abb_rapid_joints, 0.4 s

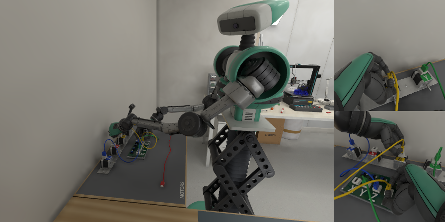R joints 10 19 -24 90 42 -43 24, 495 -50 30, -1 61 -79, 100 5 3, 4, tips 18 33 106, 18 59 107, 7 45 64, -10 43 57, -22 42 52. L joints 43 3 -39 50 47 -34 26, 628 -54 67, 1 -62 -78, -100 4 -4, 4, tips 18 -33 106, 18 -60 108, 6 -45 64, -10 -43 57, -21 -42 52. Torso joints 381. Base. Camera 269 892 562, 9 -94 -34, -99 -10 2
T_ROB_R: MoveAbsJ [10.5,19.0,-24.4,90.2,42.0,-42.6,23.9], vmax, fine, tool0;
T_ROB_R: g_MoveTo 4.5;
T_ROB_R: Set_thumb [18.2,32.7,106.4];
T_ROB_R: Set_index [18.2,59.5,107.2];
T_ROB_R: Set_middle [6.6,44.9,64.1];
T_ROB_R: Set_ring [-10.5,42.8,57.2];
T_ROB_R: Set_little [-21.6,41.7,51.8];
T_ROB_L: MoveAbsJ [43.2,2.9,-39.4,49.9,46.7,-33.7,26.4], vmax, fine, tool0;
T_ROB_L: g_MoveTo 4.2;
T_ROB_L: Set_thumb [18.3,-33.0,106.0];
T_ROB_L: Set_index [18.1,-59.7,107.7];
T_ROB_L: Set_middle [6.2,-44.6,63.8];
T_ROB_L: Set_ring [-10.2,-43.1,57.0];
T_ROB_L: Set_little [-21.5,-41.7,52.0];
Set_torso [381.1];
Set_base [0.0,0.0,0.0];

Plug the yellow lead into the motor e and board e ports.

T_ROB_R: MoveAbsJ [11.5,19.2,-25.3,87.9,45.2,-42.2,21.0], vmax, fine, tool0;
T_ROB_R: g_MoveTo 0.3;
T_ROB_R: Set_thumb [20.4,56.2,91.6];
T_ROB_R: Set_index [23.2,35.5,91.2];
T_ROB_R: Set_middle [6.6,44.9,63.4];
T_ROB_R: Set_ring [-10.5,42.8,56.0];
T_ROB_R: Set_little [-21.6,41.7,50.8];
T_ROB_L: MoveAbsJ [44.3,1.9,-39.3,46.1,50.5,-33.1,21.9], vmax, fine, tool0;
T_ROB_L: g_MoveTo 0.0;
T_ROB_L: Set_thumb [20.8,-56.9,90.9];
T_ROB_L: Set_index [24.2,-36.3,90.7];
T_ROB_L: Set_middle [6.2,-45.4,62.7];
T_ROB_L: Set_ring [-10.2,-43.0,55.8];
T_ROB_L: Set_little [-21.5,-41.4,51.6];
Set_base [0.1,0.1,0.0];
